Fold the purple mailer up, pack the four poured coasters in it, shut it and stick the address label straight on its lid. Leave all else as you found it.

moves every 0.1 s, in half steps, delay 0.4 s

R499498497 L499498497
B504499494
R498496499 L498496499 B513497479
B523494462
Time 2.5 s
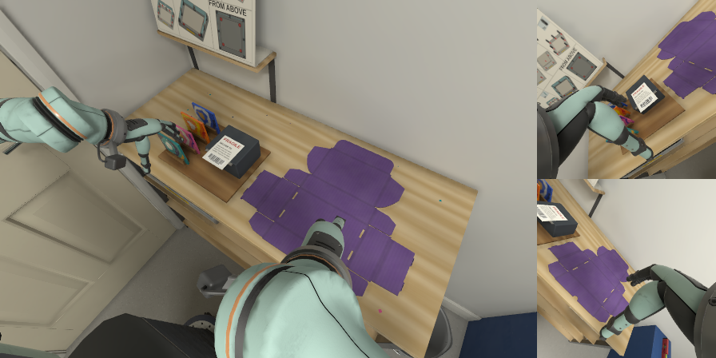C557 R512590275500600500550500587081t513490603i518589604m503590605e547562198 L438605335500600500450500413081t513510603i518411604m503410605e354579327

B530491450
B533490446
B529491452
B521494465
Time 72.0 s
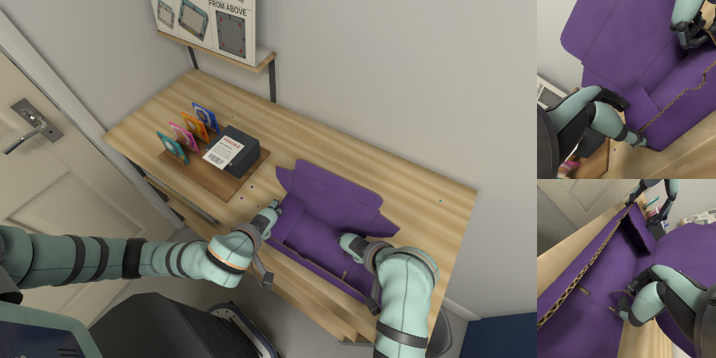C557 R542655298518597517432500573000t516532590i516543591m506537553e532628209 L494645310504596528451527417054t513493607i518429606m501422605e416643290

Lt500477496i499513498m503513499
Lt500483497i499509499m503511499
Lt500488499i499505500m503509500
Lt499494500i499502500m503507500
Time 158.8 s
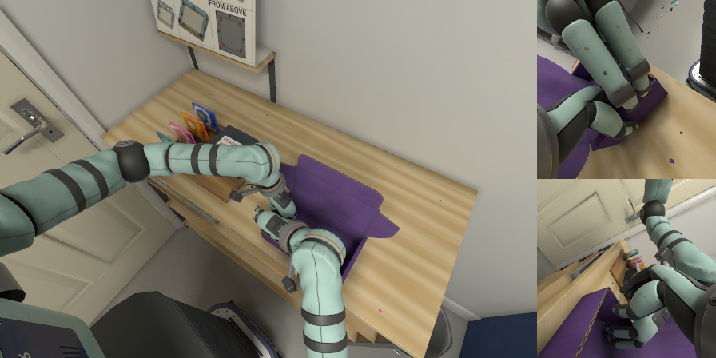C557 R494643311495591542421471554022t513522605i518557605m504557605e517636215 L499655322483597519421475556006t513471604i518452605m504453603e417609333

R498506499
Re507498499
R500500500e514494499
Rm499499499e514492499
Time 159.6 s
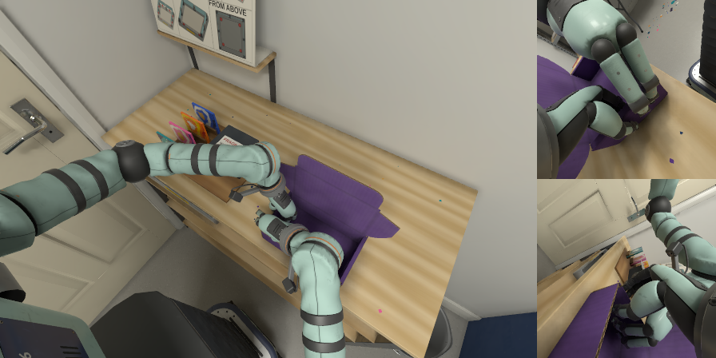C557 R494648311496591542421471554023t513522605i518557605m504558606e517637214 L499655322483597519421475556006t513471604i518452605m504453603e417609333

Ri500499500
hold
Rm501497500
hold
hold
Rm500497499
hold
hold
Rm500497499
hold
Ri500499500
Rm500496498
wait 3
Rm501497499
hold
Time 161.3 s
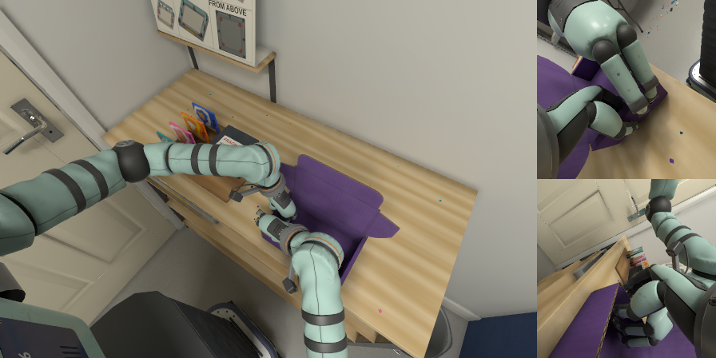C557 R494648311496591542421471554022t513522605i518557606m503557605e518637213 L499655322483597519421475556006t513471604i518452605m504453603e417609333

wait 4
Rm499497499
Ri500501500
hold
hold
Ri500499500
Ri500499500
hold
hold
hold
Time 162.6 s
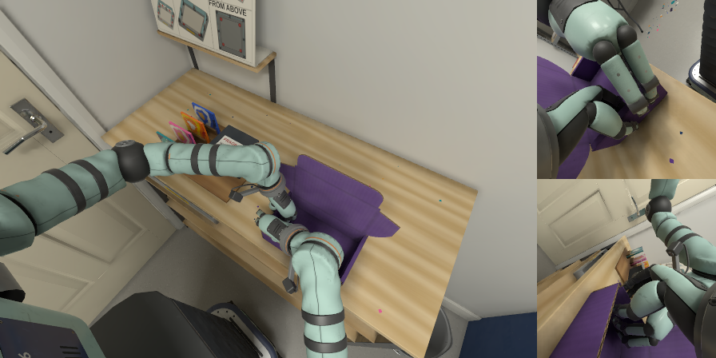C557 R494648311496591542421471554022t513522605i518557606m503557605e518637213 L499655322483597519421475556006t513471604i518452605m504453603e417609333

hold
Rm501496500
hold
hold
hold
hold
hold
Rm500497498
hold
Rm499497498
hold
hold
hold
hold
hold
hold
Rm501497499
hold
hold
hold
hold
hold
hold
hold
hold
hold
hold
Rm499496499
hold
hold
hold
hold
hold
Rm501497499
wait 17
R498490496t500497500i500503500m500499499
R496480495m500500499
R498472496
R498468499m500502500
R498472499m500503501 Lt502490497i500503499m500506498
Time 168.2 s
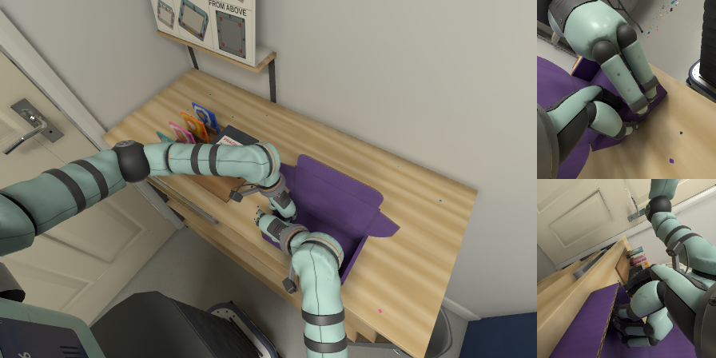C557 R494648311496591542421471554022t513522605i518557606m504557605e518637213 L499655322483597519421475556006t513471604i518452605m504453603e417609333

R498478499
R498486499
hold
hold
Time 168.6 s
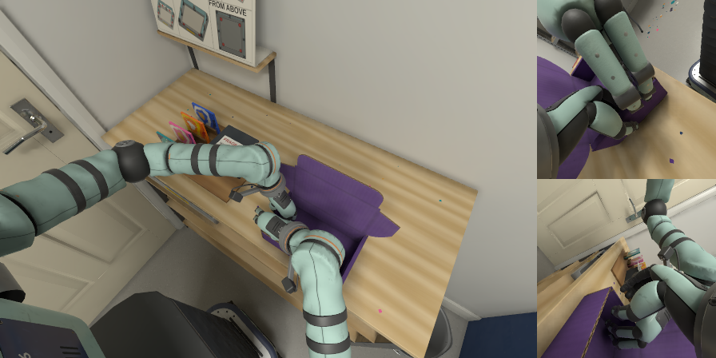C557 R493642311496591542421471554027t513519605i518559606m504557604e520634215 L499655322483597519421475556006t513471604i518452605m504453603e417609333

Rt500505500i500496500m500497500
R499500497t500507500i500494500m500495500
Ri500494500m500495500
Rt500506500i500494500m500495500
R498500499t500506500i500494500m500495500
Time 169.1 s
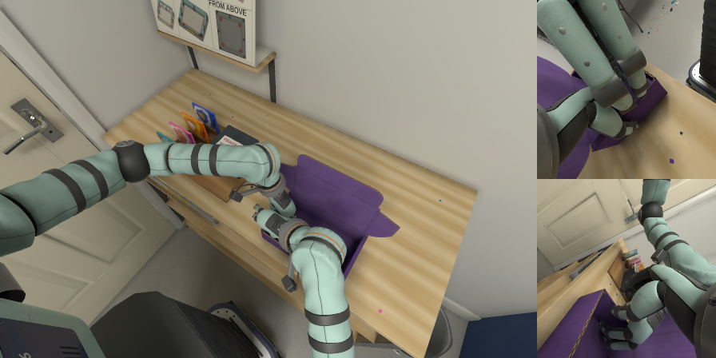C557 R493640311496591542421471554028t513519605i518559606m504559605e521634215 L499655322483597519421475556006t513471604i518452605m504453603e417609333

Rt500506500i500494500m500495500
R498500499t500506500i500493500m500495500
Rt500506500i500493500m500495500
R498500499t500506500i500494500m500495500
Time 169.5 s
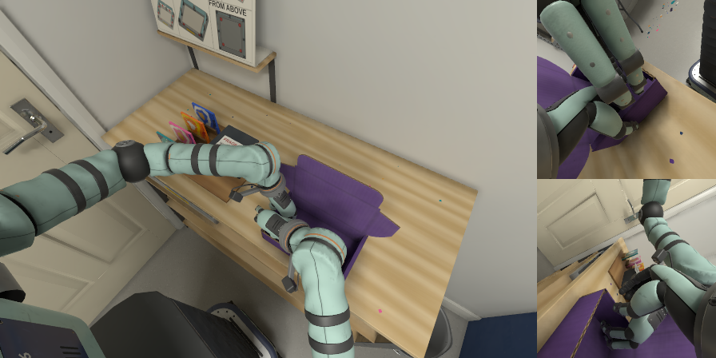C557 R494640310496591542421471554015t513526605i518553606m504554605e521634215 L499655322483597519421475556006t513471604i518452605m504453603e417609333

Rm500494500
Rt500505498i499495498m500498499
Rt501514495i499490497m500496498
Rt501507497i499495498m500499499
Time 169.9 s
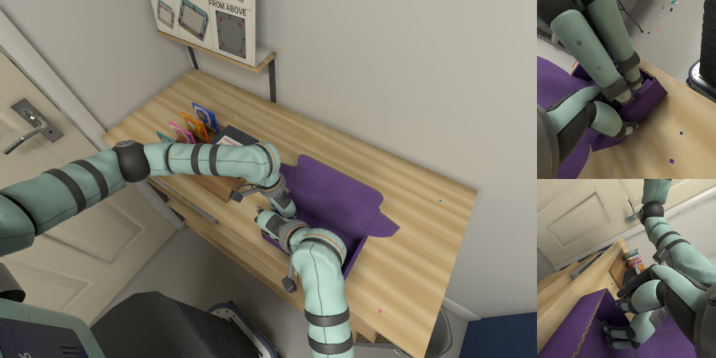C557 R494641310496591542421471554002t513533605i518546606m504548606e521634215 L499655322483597519421475556006t513471604i518452605m504453603e417609333

Rt501505499m500499500
Rt501504499i499496499m500501500
Rm500500499
Rm500500499
hold
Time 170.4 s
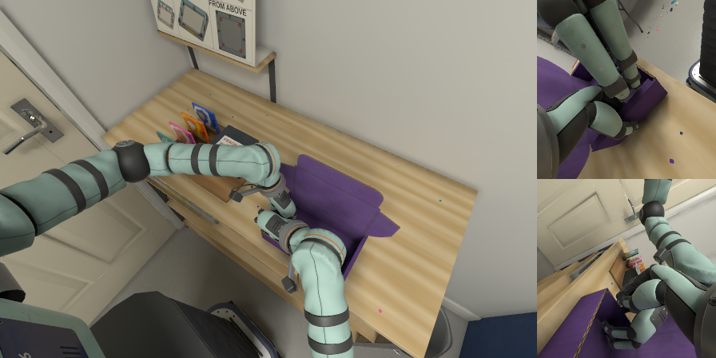C557 R494641310496591542421471554000t512537605i518543606m504544605e521634214 L499655322483597519421475556006t513471604i518452605m504453603e417609333

Rt501504498i500496498m500499500
Ri500497499
hold
hold
R497502501i500496499
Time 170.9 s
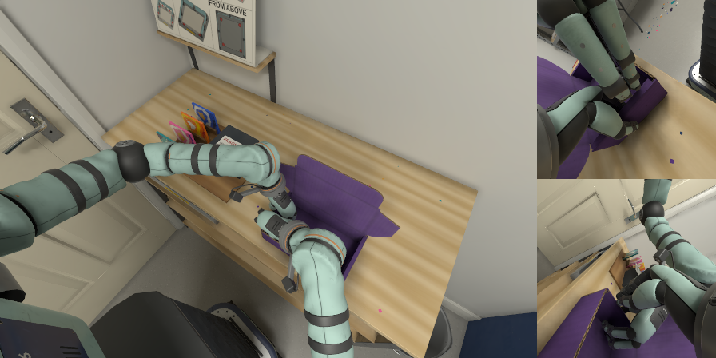C557 R494641310496591542421471554000t512536605i518543606m504544604e521634214 L499655322483597519421475556006t513471604i518452605m504453603e417609333

R497506501
R498508499
R500510500
R500512500
R500518500i499496499
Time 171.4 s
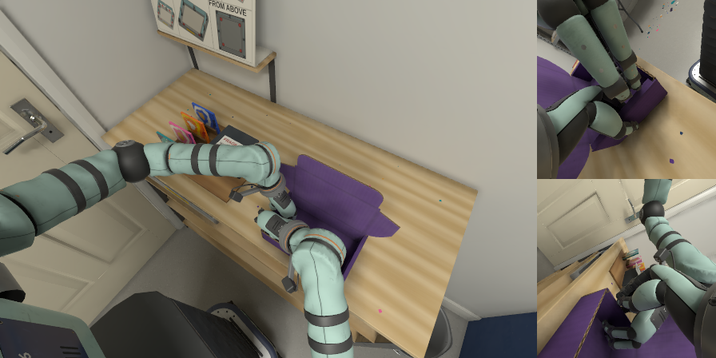C557 R493642311496591542421471554000t512537604i518543606m503544605e520635215 L499655322483597519421475556006t513471604i518452605m504453603e417609333

R502522501
R502526501
R503524499
R504526500t501507498i500493498m500499500
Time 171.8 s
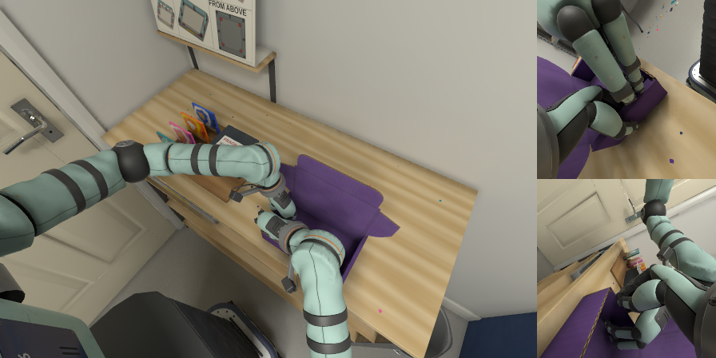C557 R493643311495590542421470554000t512536604i519543606m503544605e520635214 L499655322483597519421475556006t513471604i518452605m504453603e417609333

R503526502
Rt501507498i499492497
hold
Rt502506498i499495498
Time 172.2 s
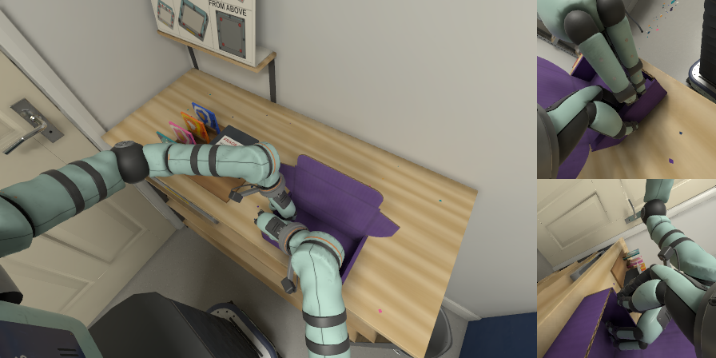C557 R493644311495590543421470554000t512537604i518544606m503544605e519635214 L499655322483597519421475556006t513470604i518451605m504453604e417609333

R504526500t502507498i499493498
hold
R503526502
Rt502507498
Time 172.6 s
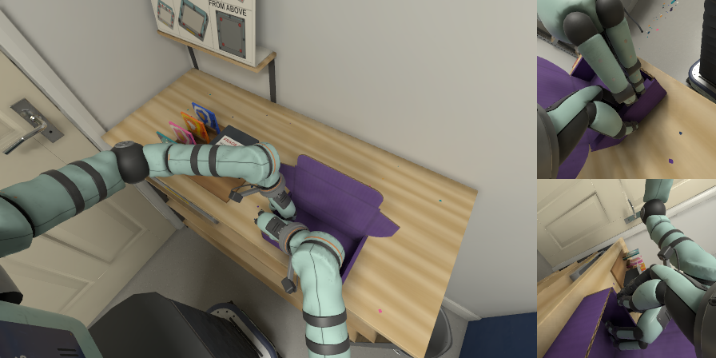C557 R493644311494590543421469554000t511537604i518543606m503544605e519635214 L499655322483597519421475556006t513470604i518451605m504452604e417609333

R502526504498500496500t502504498i500494498
hold
hold
R503518502498500496500t502508498i500492497m500498499
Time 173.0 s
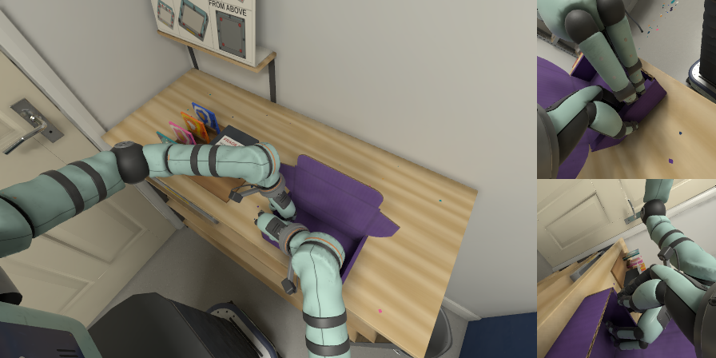C557 R493644310494590543421469553000t511538604i517544606m503544605e519635214 L499655322483597519421475556006t513470604i518451605m504453604e417609333

R503510502t502509497i500491497
R502500501t502510497
R501494498t502509497
R502492497t502511495i498489495m500497498
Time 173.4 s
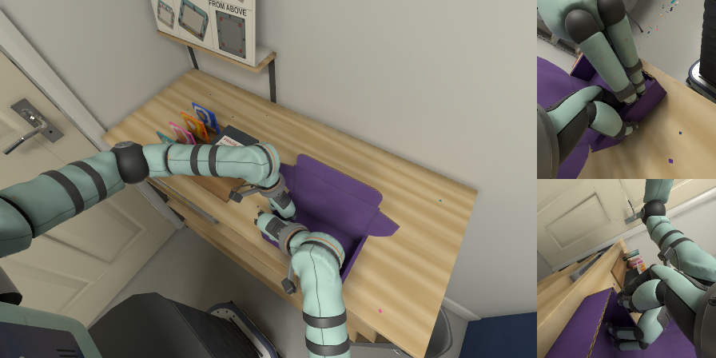C557 R493644311494590543421469553000t512537604i517544606m503544605e519635214 L499655322483597519421475556006t513470604i518451605m504453604e417609333

Rt502512495i498488495
R499500497t502508498i499492497m501498499
R499506497t503505499i499494498
R501512498
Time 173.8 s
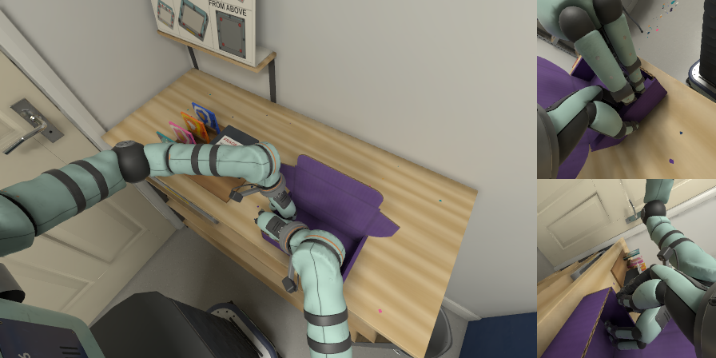C557 R493643311495590542421470553000t512539604i519543606m503544605e520635214 L499655322483597519421475556006t514470604i518451605m504453604e417609333

R503518499t502506498e489508499 Lt500491497
R504524500t502501499i500498499m499500500
R503528502
R502530504i501498499
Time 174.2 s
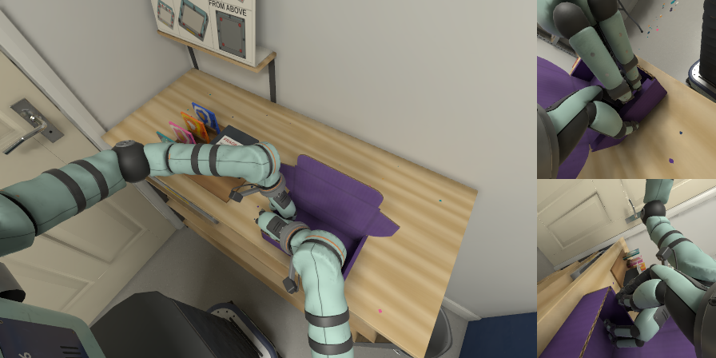C557 R494643310495590543421471554000t511539604i518542605m504544605e521635214 L499655322483597519421475556006t514470604i518451605m504453604e417609333

R502532504t502502499m500499500
R499500502500500500500t502503499 L499500502
R499498502
Rt501503499
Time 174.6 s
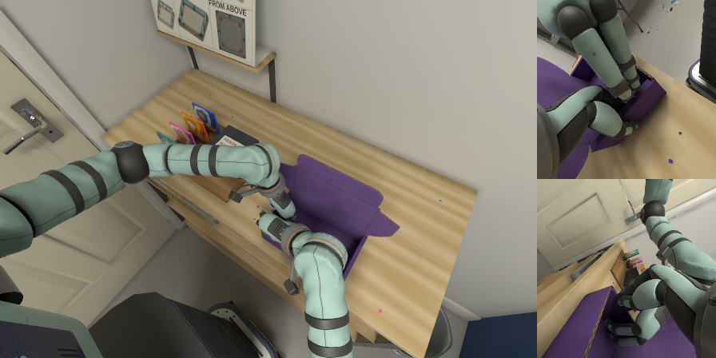C557 R494644310494590544421469553000t511537604i517542605m503544605e520635213 L499655322483597519421475556006t513470604i518451605m504453604e417609333

Rt501502499
hold
L498498499
Rt501503499
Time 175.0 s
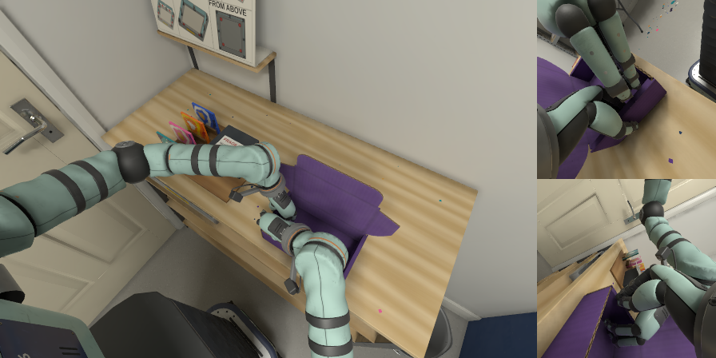C557 R494644311493590544421468553000t511536604i518541605m503544605e520636213 L499656322483597518421475556006t513471604i518451605m504453604e417609333

Rt501504499
hold
hold
Rt501503499
hold
Ri501501500
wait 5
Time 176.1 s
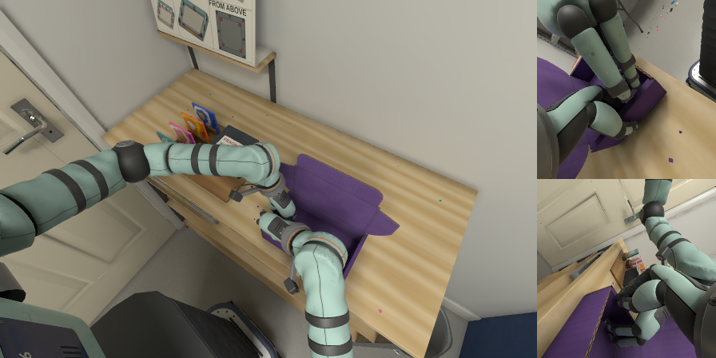C557 R494644311494590544421469553000t510536604i519541605m503544605e520636213 L499656322483597518421476556006t513471604i518451605m504453604e417609333

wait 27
Rt501502499
hold
hold
Rt501503499
R501494498 Lt501492498
R510470487497502498500t500499500i500504501m500503500 L500498500t500497499i500501499m500502499
R521446475494504499500t500489500i501512501m500509500 L502496501t500501500i500499500m500499500
R536446465488514500500t500483500i501517501m500514501 L502496501t500501500i500498500
R548460456485524503500t501484500i501517500m500512500e540478474 L501494498t500502500i500498500m500498500
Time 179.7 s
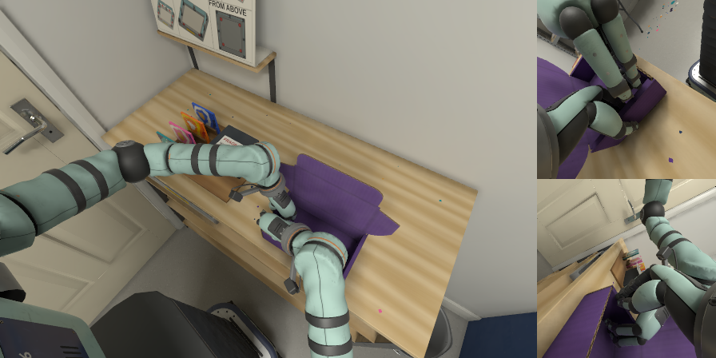C557 R494644311494590544421469553000t511536604i519541605m503544605e520636213 L499656322483597518421476556006t513471604i518451605m504453604e417609333

R554468450482528503500t501490500i500511499e537480468 L499490497t500502500i500497500m500497500
R554468450481530505500i499505499 L498484499t500505500i500495500m500494500
R552470454483532506500 L497460498499492493500t500508500i500491501m500490501
R554474455484532504500t501500500i499500500 L495434497498482483500
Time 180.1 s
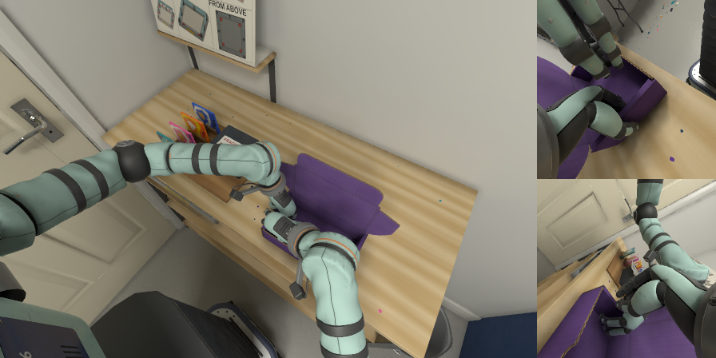C557 R499635306497592539424472559009t511529604i520549606m503551605e527631212 L499655323483597518421475556009t513472604i518450605m504452604e417609333

R553476456485530505500 L487430502501476482500m500494501
R549476459486530508500t501501501i499499500e528474467 L478438506502470485500i500497500
R548478461486532508500e522478469 L472450509504466489500
R548480461488534509500 L468462512507464492500t500501500i500499500
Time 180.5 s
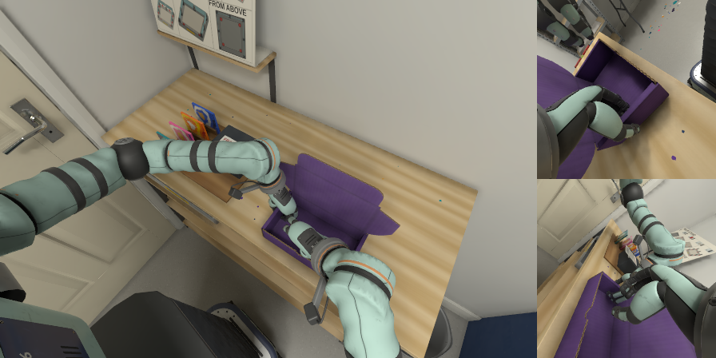C557 R512629295501596527441479578028t512519604i519560605m503558605e535626204 L500651322485597518419477554019t513477604i518445605m504446604e416607334

R547482462490532510500 L467466513507464492500
R546484464491532508500 L467468513508464493500
R546484464491534508500 L465468512507464495500
R545484466491534511500e512478467 L464468514506464494500
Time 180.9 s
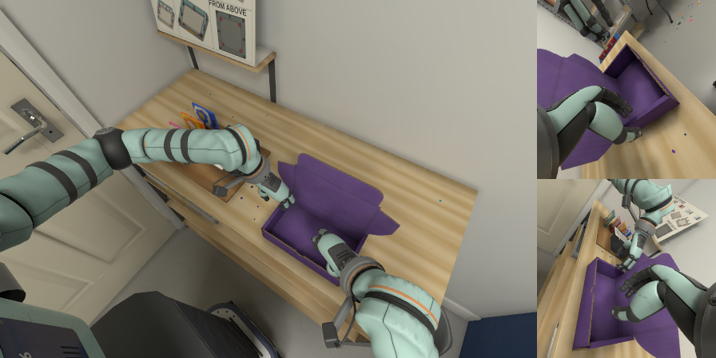C557 R525624284500599515466486593027t512519605i518559605m503558605e543619193 L495637324493598518406487531029t513481604i518439605m504440605e405603339

R545484466491532511500e509480468 L463470516507464495500
R546484464492532509500e512476467 L460470518507464495500e476486505
R545484466492532509500e512472467 L455472523507464495500
R542486466492532509500e510472471 L451476525507464495500
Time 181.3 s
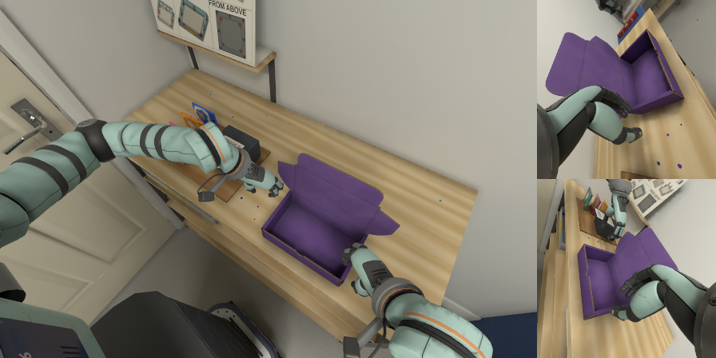C557 R534621277496600509489491599026t513520605i518559605m503558605e547614186 L488631327493597521401491506030t513482604i518439605m504440605e400600341

R526490478494520506500e505482482 L442482534506464497500
R507494492 L430490543505466499500
L419498553504468500500
L413506559503470502500
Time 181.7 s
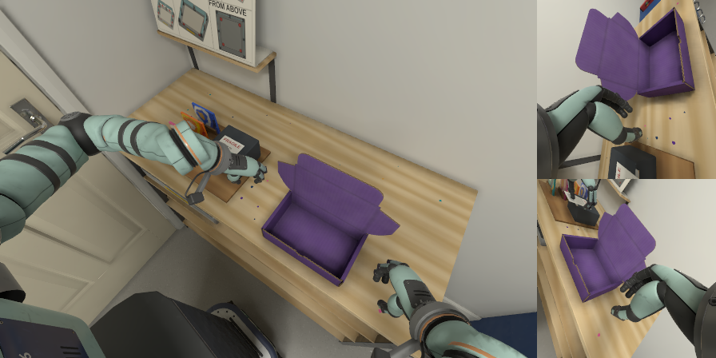C557 R544618269489599505515497599026t513520605i518559605m503558605e549609179 L480625332491597524403496478030t513482604i518439605m504440605e393596343

L411510560503472502500
L412512561503474502500
L412512561502474504500
R499498497 L411512562502474504500
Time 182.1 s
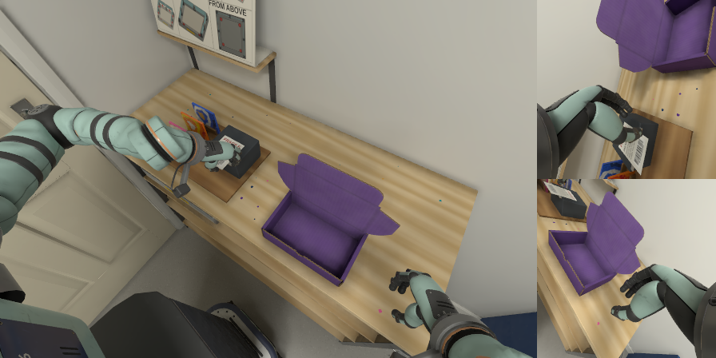C557 R548617266486599503524500597026t513520605i518559605m503558605e550606176 L465623341486596525412500453030t513482604i518439605m504440605e379590342

L412512561502474504500
L414510562503474502500
L414510562503474502500
L416512558502476504500
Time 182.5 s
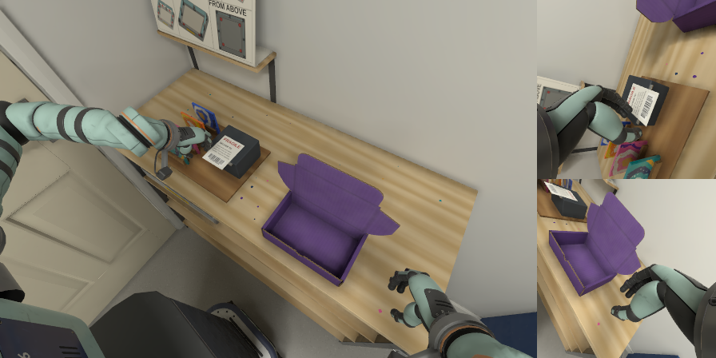C557 R548617266486599503524500597026t513520605i518559605m503558605e549606176 L445626355480595523424500435030t513482604i518439605m504440605e361583338

L447506537503484502500
L481500510
L498496499
hold
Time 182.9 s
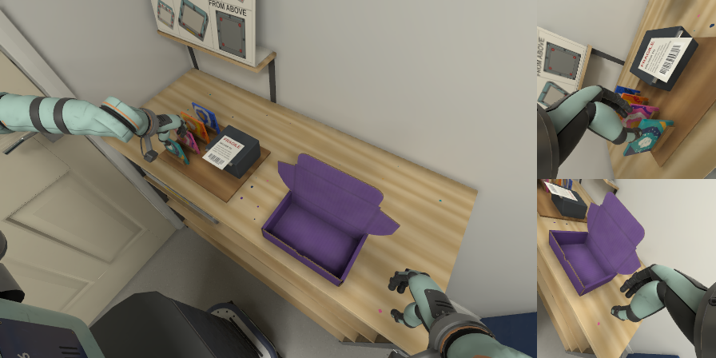C557 R548617266486599503523500597026t513520605i518559605m503558605e549606176 L425629369474594520438500422030t513482604i518439605m504440605e349572331

hold
hold
L498496496
L496496495
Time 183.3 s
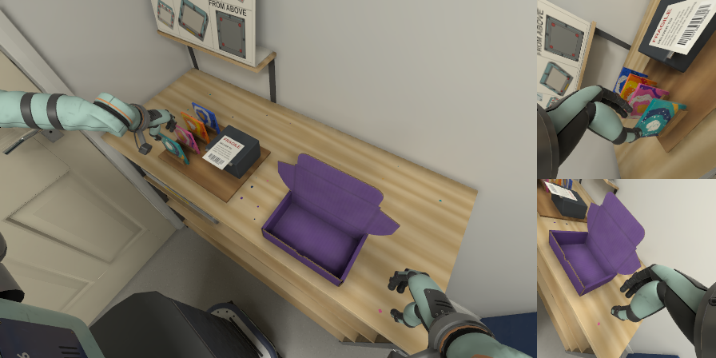C557 R548617266486599503523500597026t513520605i518559605m503558605e549606176 L418630374472594519444500417030t513482604i518439605m504440605e347568329

R500498496
hold
hold
L498520499t500499500i500502500m500501500
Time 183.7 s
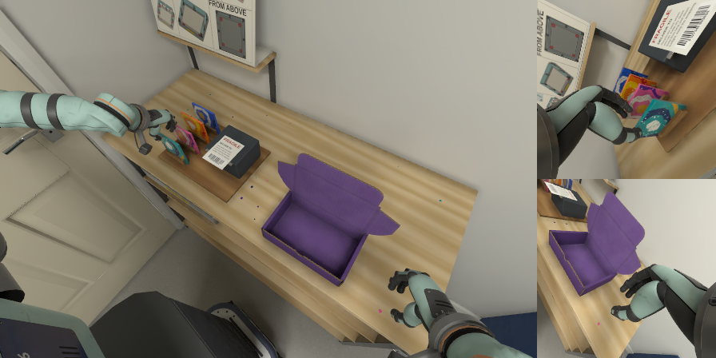C557 R548617266486599503523500597026t513520605i518559605m503558605e550606176 L418630374472594519444500417030t513482604i518439605m504440605e347568329

L500540500t500496500i500505500m500505500
L500536500i500505500
L498524499t500496500i500505500m500505500
L499516497t500496500i500506500m500505500
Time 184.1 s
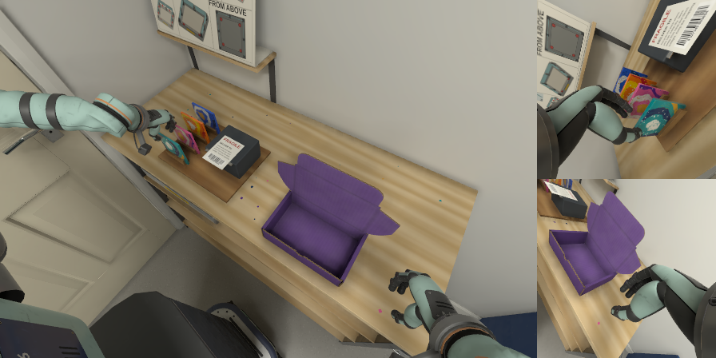C557 R548617266486599503523500597026t513520605i518559605m503558605e549606176 L418631374472594520444500417030t513482604i518439605m504440605e347568329

L499508497i500506500m500505500
L499502497t500497500i500506500m500505500
L499500497t500497500i500506500m500505500
L498500499t500496500i500506500m499505500
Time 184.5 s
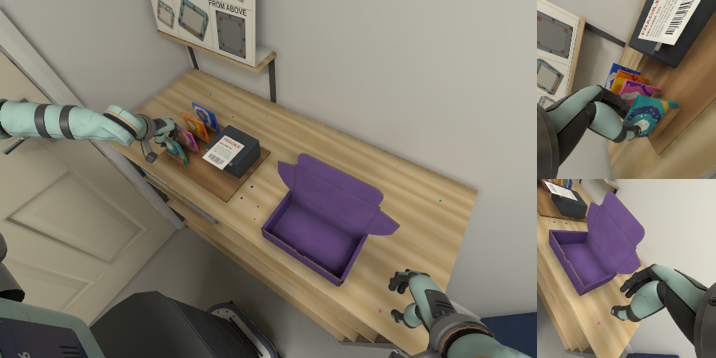C557 R548617266486599503523500597026t513520605i518559605m503558605e549606176 L418639374472594519444500417021t513478604i518445605m504445605e347574330

Lt500496500i500506500m499505500
Lt500496500i500506499m500505500
Lt500496500i500502499m500505500
L499496497t500495499i499505498m500502499
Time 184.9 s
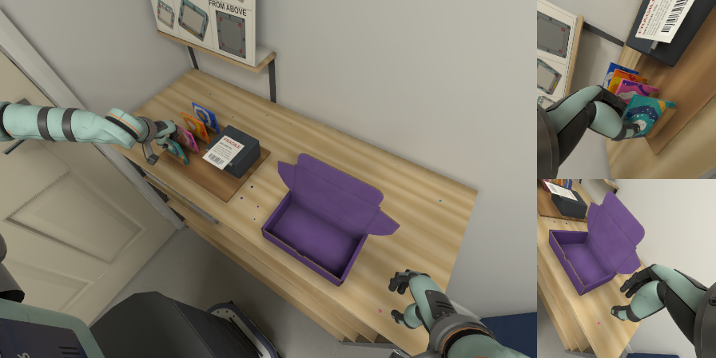C557 R548617266486599503523500597026t513520605i518559605m503558605e549606176 L418640374472594519444500417011t513474604i518452606m504451605e348575330

L499494497t501485494i499511495m500504497
L499492497t503476489i498517492m501507495
L498486499t503474487i498518491
L498470499t503475488i497519491m501508495
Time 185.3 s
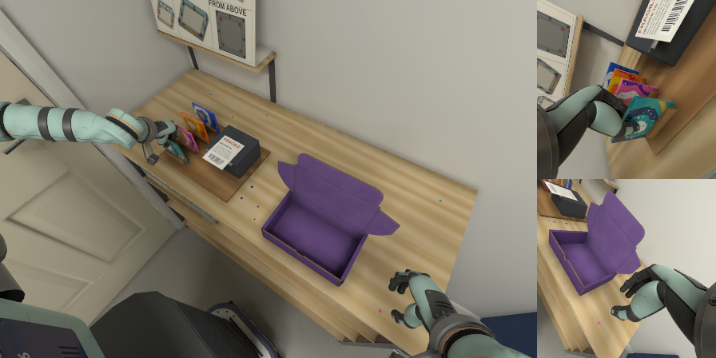C557 R548617266486599503523500597026t513520605i518559605m503558605e549606176 L418640374472594519444500417005t513472605i518455606m503456606e348575330

L501452498500502500500
L503428495496508502500t503476489
L506412494495512504500
L514424492494522506500
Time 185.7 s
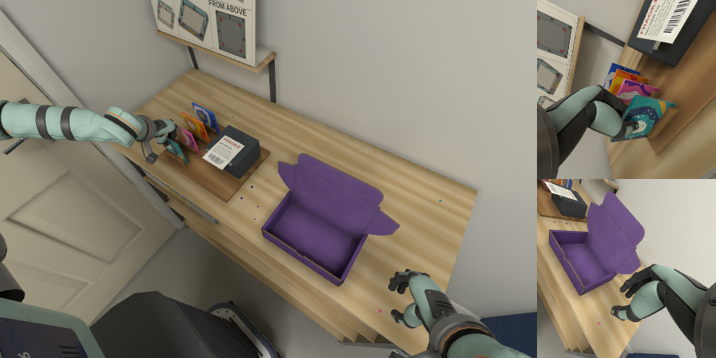C557 R548617266486599503523500597026t513520605i518559605m503558605e549606176 L418638374472594519444500417002t513470604i518456605m504456605e347575330

L522444490491530508500
L536460481490532510500
L549472470491532511500
L567484455493532512500
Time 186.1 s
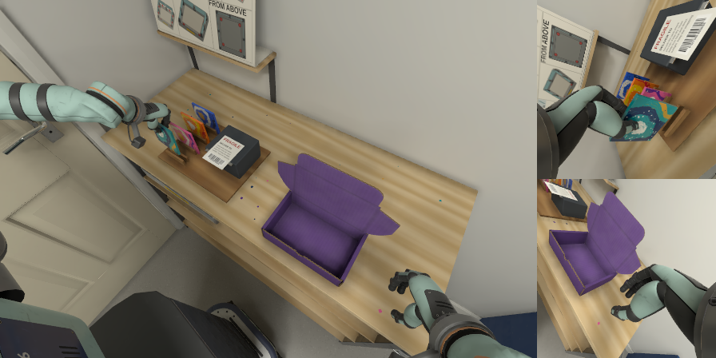C557 R548617266486599503523500597026t513520605i518559605m503558605e549606176 L419623374471594520438497422002t513470604i518456606m504456605e347564328

L580492444495532513500
L585498440495530513500
L588498439496530511500
L586498438496530511500
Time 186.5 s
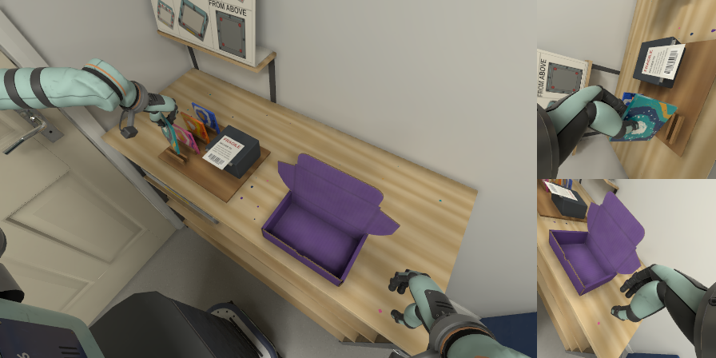C557 R548617266486599503523500597026t513520605i518559605m503558605e549606176 L428615369468593520421486440002t513470604i518456606m504456605e350564331

L586498438493528512500
L586498438493528512500
L585498440496530511500
L583500439496530511500
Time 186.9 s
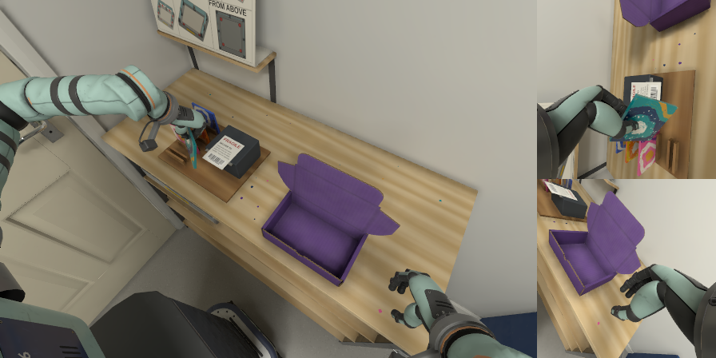C557 R548617266486599503523500597026t513520605i518559605m503558605e549606176 L448615356465590525411476461002t513470604i518456606m504456605e366576341

L583502439496530511500e608516497
L584506442497530514500e611518487
L582512441500530516500
L581516443503530515500
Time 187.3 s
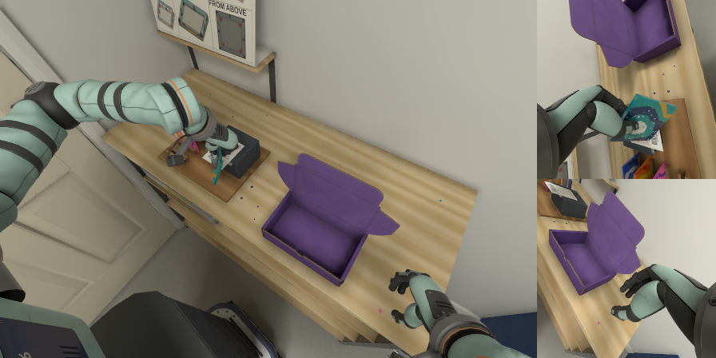C557 R548617266486599503523500597026t513520605i518559605m503558605e549606176 L469616341461587531408464486002t513470604i518456606m504456605e395580346

L577520445503530515500
L575522446503530518500
L574524448504530516500e593518445
L574524448504530516500e589522438
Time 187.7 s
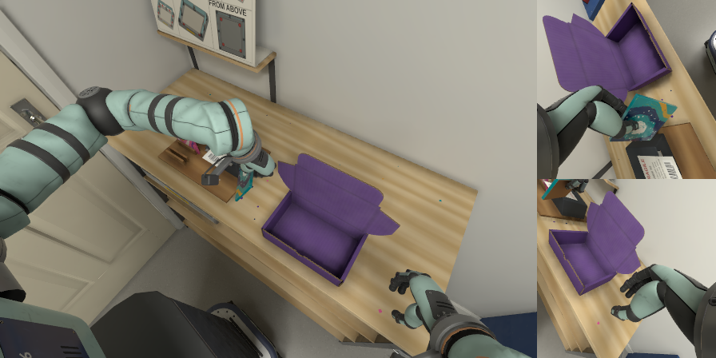C557 R548617266486599503524500597026t513520605i518559605m503558605e549606176 L486618330459583538411454505002t513470604i518456606m504456605e414582343

R496496500 L574524448504530516500e585516428
L574524448504530516500e581512419
L567522451504528516500
L537514471502518508500
